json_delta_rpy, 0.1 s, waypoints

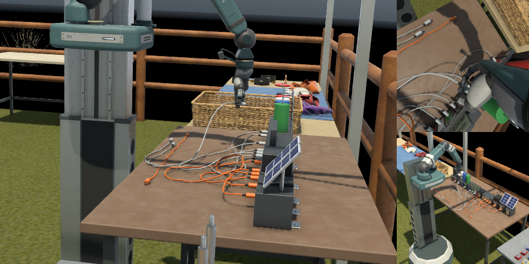R -31 533 173, 59 8 -80, -80 -3 -60, 1, tips 19 35 106, 21 57 107, 7 45 62. Base. Camera 1983 614 498, -97 -11 -21, -12 99 4

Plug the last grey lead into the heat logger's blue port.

{"arm": {"position": {"x": 1.5, "y": 0.0, "z": 0.1}, "rotation": {"roll": 0.1, "pitch": 0.0, "yaw": -0.1}, "thumb": {"thumb_x": 1.6, "thumb_y": 9.2, "thumb_z": -4.1}, "index": {"index_x": -0.1, "index_y": -10.1, "index_z": -6.4}, "middle": {"middle_x": 0.0, "middle_y": 0.0, "middle_z": 0.1}}, "base": {"forward": 0.4, "left": 0.0, "turn_left": 0.0}}
